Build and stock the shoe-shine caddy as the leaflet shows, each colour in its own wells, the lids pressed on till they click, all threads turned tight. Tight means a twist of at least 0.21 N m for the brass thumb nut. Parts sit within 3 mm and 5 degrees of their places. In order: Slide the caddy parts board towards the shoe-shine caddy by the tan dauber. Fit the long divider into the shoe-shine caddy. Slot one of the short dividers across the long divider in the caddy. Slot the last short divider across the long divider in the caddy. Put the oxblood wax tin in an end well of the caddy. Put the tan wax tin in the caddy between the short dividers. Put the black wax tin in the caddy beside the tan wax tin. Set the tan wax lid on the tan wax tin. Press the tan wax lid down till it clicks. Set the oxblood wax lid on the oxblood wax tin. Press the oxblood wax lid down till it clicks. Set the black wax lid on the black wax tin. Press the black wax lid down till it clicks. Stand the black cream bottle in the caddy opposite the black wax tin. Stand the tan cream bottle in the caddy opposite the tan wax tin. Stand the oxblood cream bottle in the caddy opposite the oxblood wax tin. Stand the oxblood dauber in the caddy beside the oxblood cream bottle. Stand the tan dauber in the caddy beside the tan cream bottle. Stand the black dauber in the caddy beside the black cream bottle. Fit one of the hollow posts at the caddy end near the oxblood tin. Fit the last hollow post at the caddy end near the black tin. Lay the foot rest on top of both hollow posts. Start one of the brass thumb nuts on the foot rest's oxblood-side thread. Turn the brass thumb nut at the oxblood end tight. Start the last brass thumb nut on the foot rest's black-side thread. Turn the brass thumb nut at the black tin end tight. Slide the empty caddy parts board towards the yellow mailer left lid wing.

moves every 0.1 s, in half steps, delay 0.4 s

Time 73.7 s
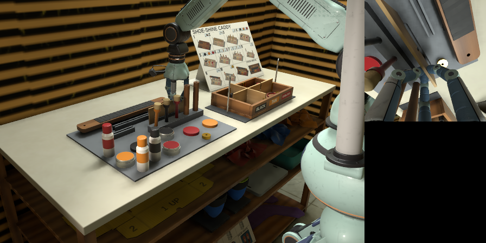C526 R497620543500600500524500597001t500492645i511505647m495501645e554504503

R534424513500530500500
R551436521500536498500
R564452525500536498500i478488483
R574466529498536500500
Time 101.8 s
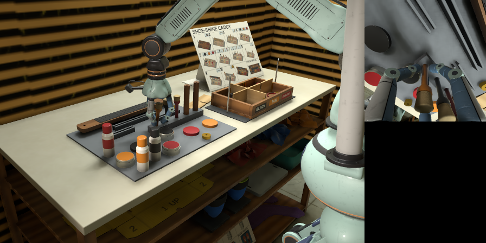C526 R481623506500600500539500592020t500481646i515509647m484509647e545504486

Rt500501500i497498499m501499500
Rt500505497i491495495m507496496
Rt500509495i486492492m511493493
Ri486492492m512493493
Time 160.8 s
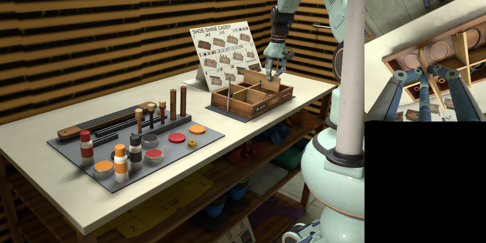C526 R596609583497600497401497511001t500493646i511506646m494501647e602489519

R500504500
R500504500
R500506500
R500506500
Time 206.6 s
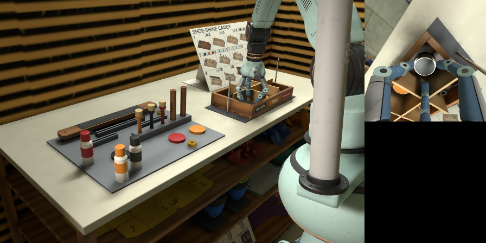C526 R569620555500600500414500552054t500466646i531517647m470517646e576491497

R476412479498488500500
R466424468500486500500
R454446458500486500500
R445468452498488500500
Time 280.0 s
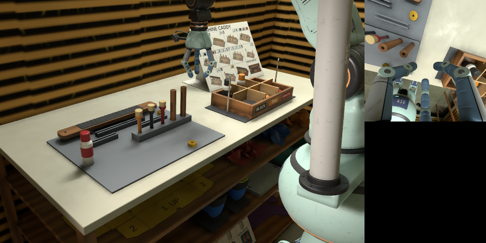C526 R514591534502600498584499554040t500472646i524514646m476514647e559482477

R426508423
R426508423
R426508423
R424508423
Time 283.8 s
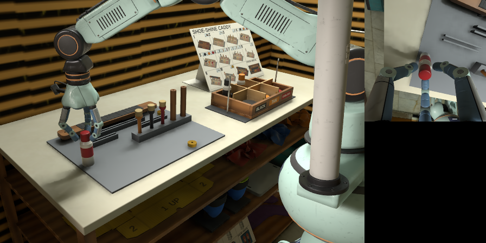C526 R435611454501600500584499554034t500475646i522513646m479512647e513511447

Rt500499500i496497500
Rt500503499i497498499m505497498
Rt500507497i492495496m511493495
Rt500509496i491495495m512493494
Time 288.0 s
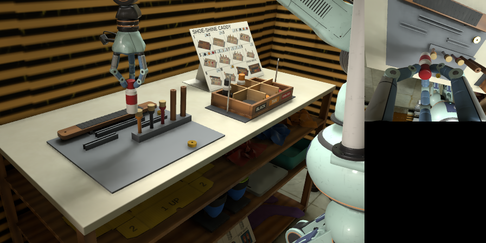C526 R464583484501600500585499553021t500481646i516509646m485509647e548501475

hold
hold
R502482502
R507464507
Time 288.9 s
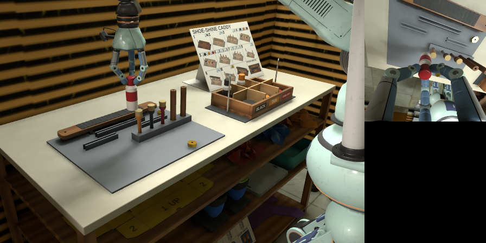C526 R464579484501600500585499553021t500481646i516509646m484508647e549500476

R576492579
R578494579
R578492579
R576492579
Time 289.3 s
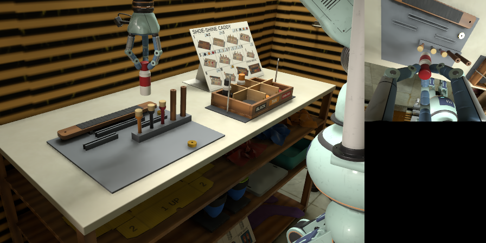C526 R476571495501600500585500553021t500481646i516509646m484508647e559490480

R576494579
R576494579
R576494577
R578494577502498498500
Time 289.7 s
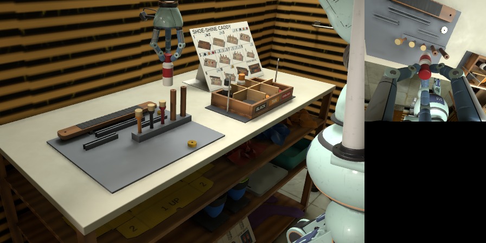C526 R493569513500600499585500553021t500481646i516509646m484508647e571481486

R578492579
R576492579
R574494578
R574494578
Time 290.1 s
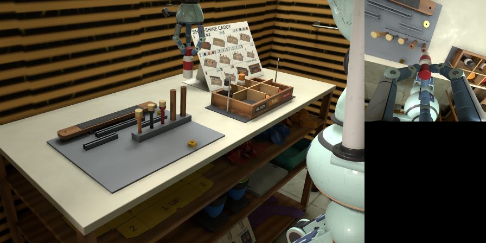C526 R509568530501600499585500553021t500481646i516509646m484508647e581477490

R576494577
R578494579
R574496578
R576500579
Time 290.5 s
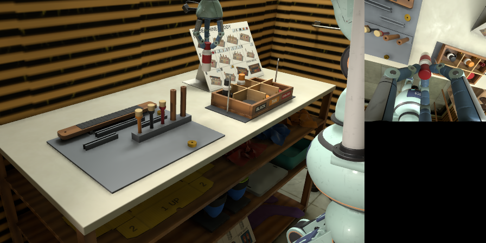C526 R526566547501600500584500554021t500481646i516509646m484508647e588475493

R576504577
R576510577
R574514577
R574524577
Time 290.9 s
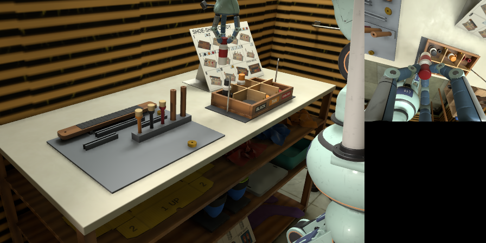C526 R543565565501600500584500554021t500481646i516509646m484508647e593475499

R572532576t499512495i489492494m513491493
R567544571
R562556564
R554570556
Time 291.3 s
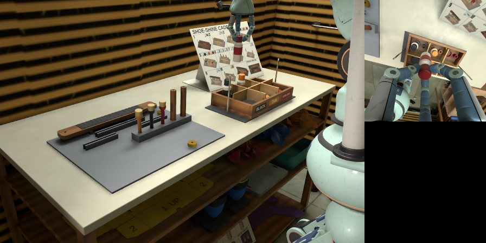C526 R560567582501600499584500554021t500481646i516509646m484508647e596478507

R544578546
R530580531
R518574520
R510562510
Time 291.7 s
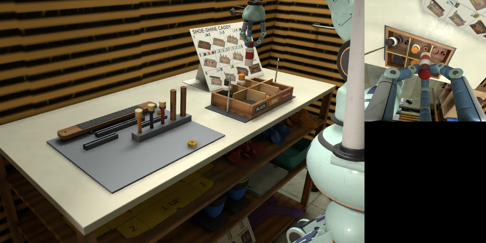C526 R575577597501600499584500554021t500481647i516509646m484508647e599485519

R505550503
R502536500502498500500
R500524500
R500512500
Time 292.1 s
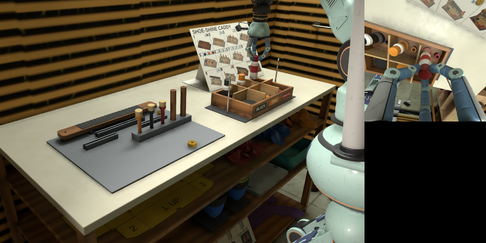C526 R582594605501600499584500554021t500481647i516509646m484508647e600494528

hold
hold
hold
hold
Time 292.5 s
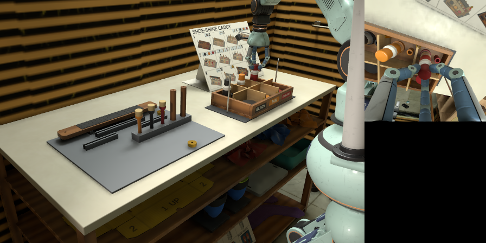C526 R583603605501600500584499555021t500481647i516509646m484508647e600497531

R500498502498500500500
R502500502
R502502502496500501500
R502502500
R502504500
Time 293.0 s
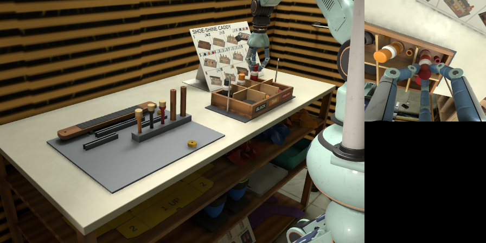C526 R583603605501600500584499555021t500481647i516509646m484508647e600497531

R500504500498500500500
R500506500
R500506502
R500506500
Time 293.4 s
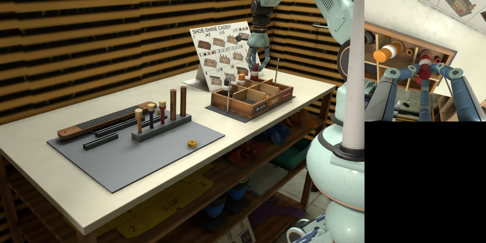C526 R583603606501600498584501555021t500481647i516509646m484508647e600499532

R500506500
R500508500
R500510500
R500510500
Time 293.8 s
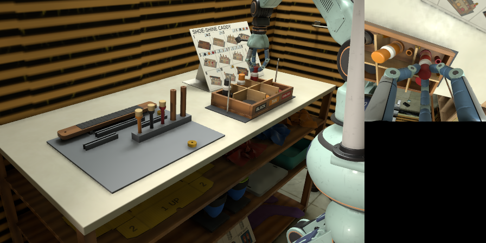C526 R584605606501600497584501555021t500481647i516509646m484508647e600500533

R500508500
R500506500
R500504500
R500502500t500506497i495496497m506495497
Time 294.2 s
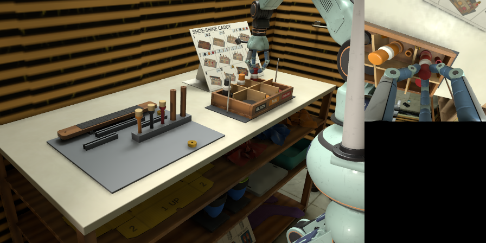C526 R584606606501600497584501555021t500481647i516509646m484508647e599500534

Rt500501500i499500500m501500500
Rt500498500i502501500m498501500
Rt500496500i503502500m496502500
Rt500495500i504502500
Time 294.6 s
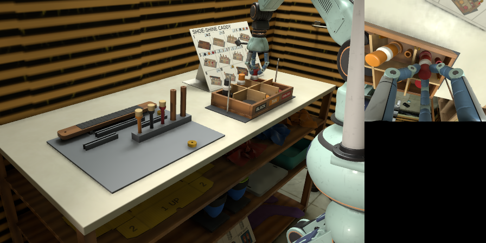C526 R584608606501600497584501555021t500481647i516509646m484508647e599501534

hold
Rt500499500m497502500
Ri501501500
Ri501501500
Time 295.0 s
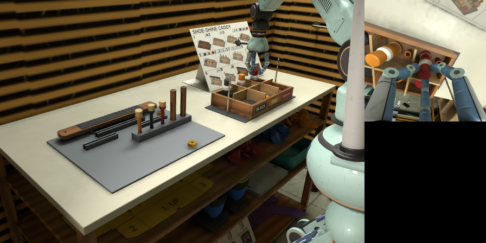C526 R584608606501600497584501555026t500478647i518510646m482510647e599501534

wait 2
R500484500
R498464498t500499500m500501500
R495448493
R486442487500502500500
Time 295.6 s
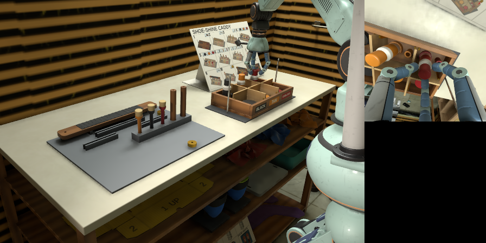C526 R584608606501600497584501555033t500475647i521512646m478512647e599501534

R469448471500504500500
R452460453500504500500
R437476438500504500500
R429488428500506500500
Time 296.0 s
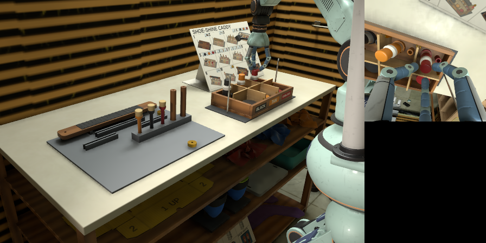C526 R583601605501600497584501555034t500475647i521512646m478513647e600498532

R426496425500506500500
R424498425500506500500
R423500427500506500500
R425500427500506500500
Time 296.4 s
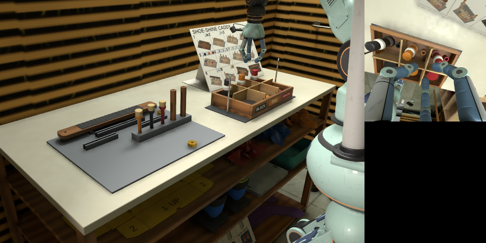C526 R573592596501600498585501552035t500474647i522512646m478513647e597490523

R426500425500506502500
R426502425500506502500
R424500425500506500500
R425500427500506500500
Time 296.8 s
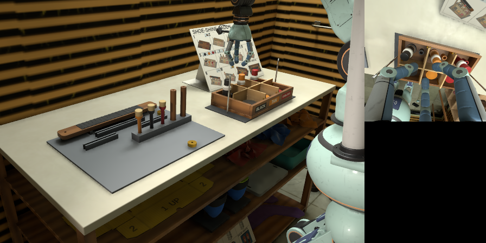C526 R557592579501600498588500548035t500474647i522512646m478513647e591485514

R426500425498506500500
R426500425498506502500
R424500425500506502500
R424500425500508500500
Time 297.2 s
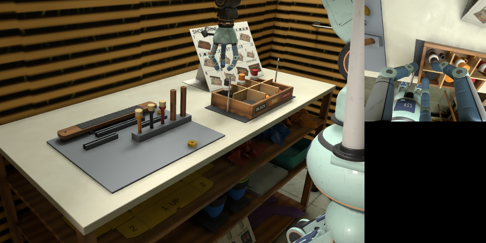C526 R542592565501600499589500545035t500474647i522512646m478513647e586482506

R425500427500506500500
R427502428500506502500
R425500427500506502500
R424500425500506500500
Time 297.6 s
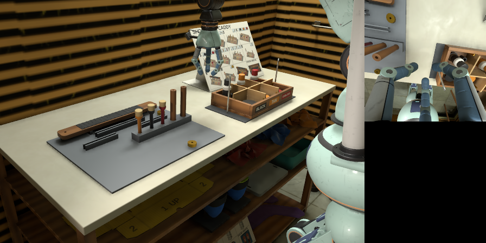C526 R523592547501600499592500540035t500474647i522512646m478513647e579482500

R427502428500506500500
R432502433500506502500
R441510441500504502500
R451520451500504500500
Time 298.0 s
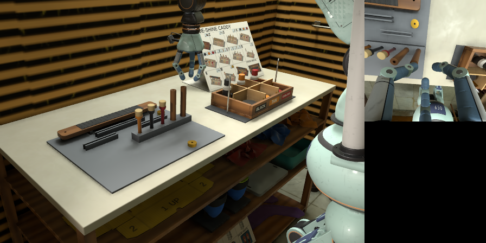C526 R507592531501600500594499535035t500474647i522512646m478513647e572484495

R464528466500504500500
R478532479
R488530489
R495522497
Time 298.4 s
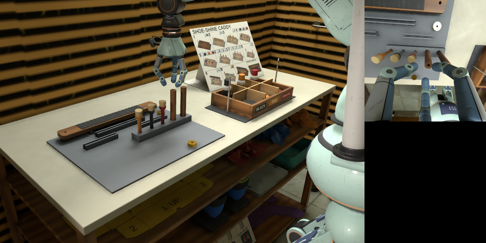C526 R492593516501600500595499531035t500474647i522512646m478513647e564489489

R500512500
hold
hold
hold
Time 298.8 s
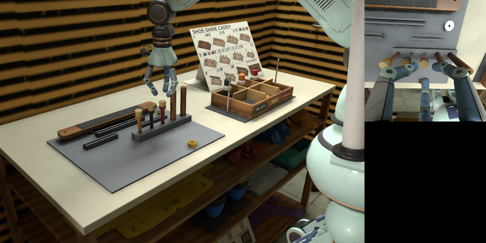C526 R486599511501600500595499530035t500474647i522512646m478513647e558494488

hold
R498514500
R498530500
R500538500
R500538500
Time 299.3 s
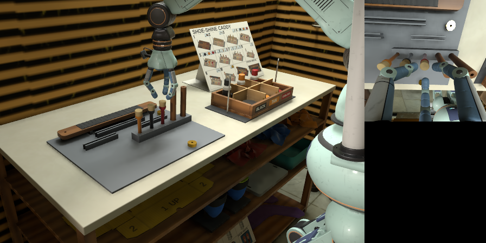C526 R486601510501600500595499530035t500474647i522512646m478513647e558494488

R500532500
R500520500
R500510500
hold
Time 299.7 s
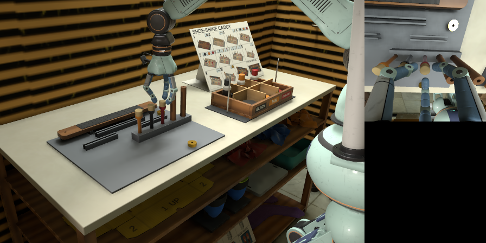C526 R486606510501600500595499530035t500474647i522512646m478513647e556496489

hold
Rt500506500i496498500m505497500
hold
Rt500506500i496498500m505497500
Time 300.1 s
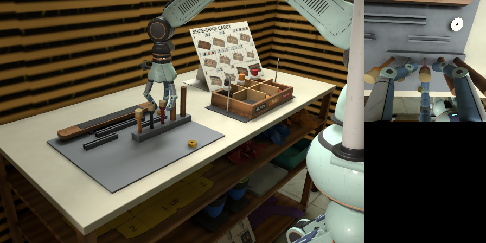C526 R486611510501600500595499530035t500474647i522512646m478513647e554499489

Rt500506500i496498500m505497500
Rt500505500i496498500m505497500
Rt500506499i496497500m505497499
Rt500503498i497498498m504497497
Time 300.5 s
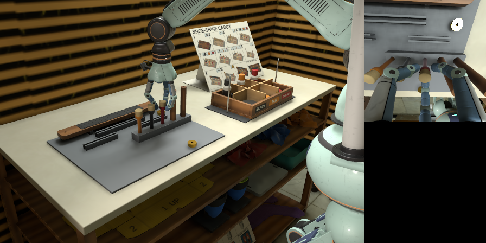C526 R486611510501600500595499530026t500479647i519511646m482511647e554499490

Rt500506497i493495496m508495495
Rt500509495i488493493m512492493
Ri489494494
Rm511493494
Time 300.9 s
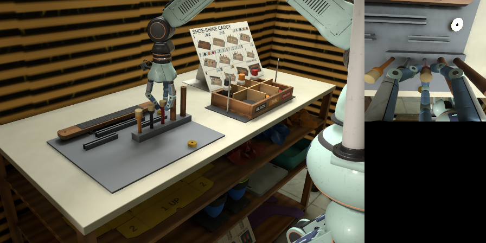C526 R486611510501600500595499530021t500483647i517510647m484509648e554499489

hold
hold
R500482500
R500462500
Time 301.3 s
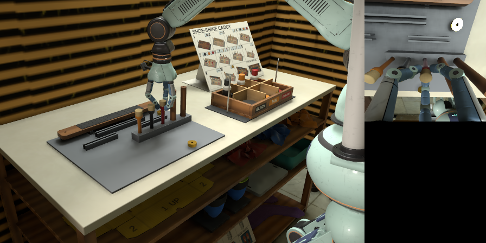C526 R486611510501600500595499530019t500483646i516509646m485509647e554499490

R500444500
R500430500
R500414500
R502402500
R509406506
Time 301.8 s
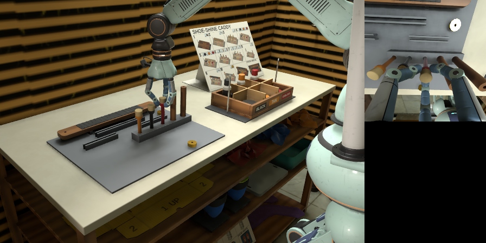C526 R486607510501600500595499530019t500483646i516509646m485509647e555497489

R517414516500502500500
R534430536500504500500
R551448551498504498500
R566466565498504498500
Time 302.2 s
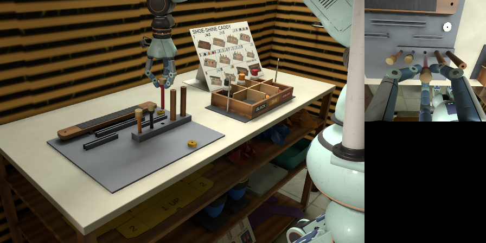C526 R486589510501600500595499530019t500483646i516509646m485509647e561490487

R573480572500506500500
R576486575500506500500
R574490575500504498500
R574490577502504498500
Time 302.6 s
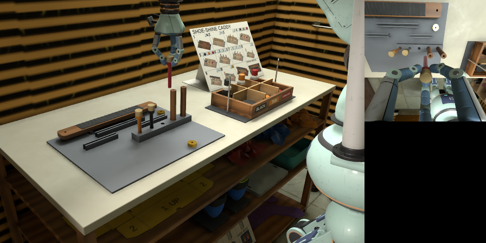C526 R493573518501600500596499528019t500483646i516509646m485509647e570483488

R574490575502506498500
R576488575500506500500
R576490575500506500500t500507497i490493495m510496496
R574490575
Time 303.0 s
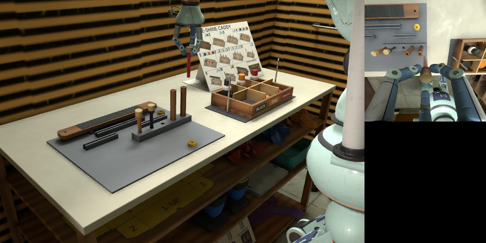C526 R508570531500600499597500524019t500483646i516509646m485509647e580478491

R576490575500504498500
R575490573500506498500
R574492575502506498500
R576492575502506498500
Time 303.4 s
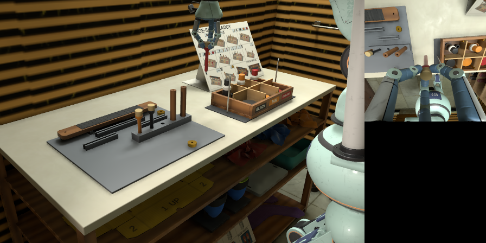C526 R524568548500600499598500520017t500484646i516510646m486507646e587476495

R576494575500506498500i489495495m510497495
R574496577
R574502575500504500500
R576508575502506500500
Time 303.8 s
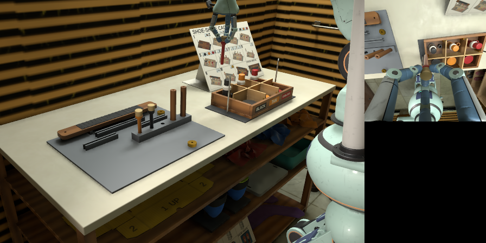C526 R541565564500600499599500516017t500484646i516509646m486508646e592476500

R574512575502506498500
R573520572500506498500
R571532572
R567544569502504500500
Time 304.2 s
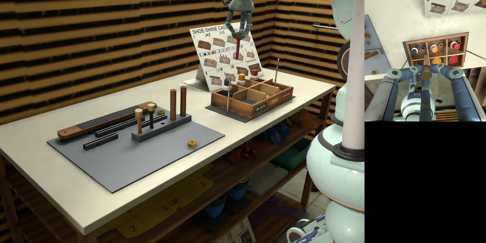C526 R560564583501600499599500512017t500484646i516509646m487509646e596479508

R563556562502506500500i489493495m508495496
R553568552502506498500
R542576543502504498500
R529576528500504498500
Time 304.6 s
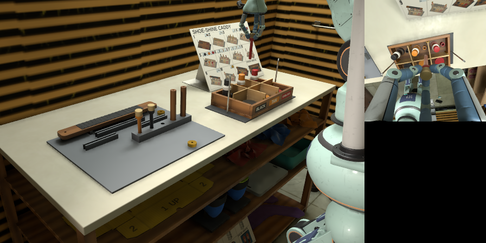C526 R576569599501600499600499509017t500484646i516510646m487509646e600485519

R519570518500504500500
R508558510
R505548503502502500500
R502536500
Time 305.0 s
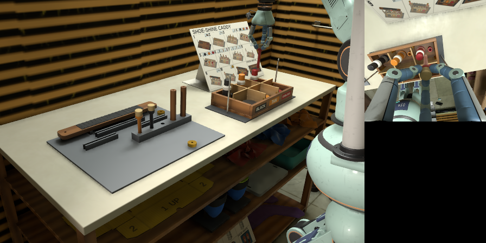C526 R587581610501600499600499505017t500484646i516509646m487509646e603494529

R500524500
R500512500
hold
hold
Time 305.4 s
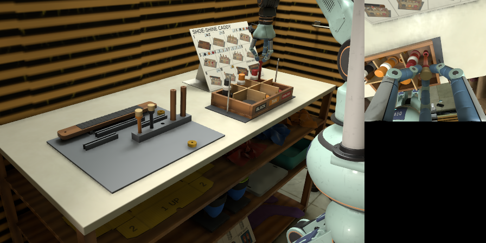C526 R591597613501600499600499502017t500484646i515509646m487508646e604500535

hold
hold
hold
R500502500
R500502498
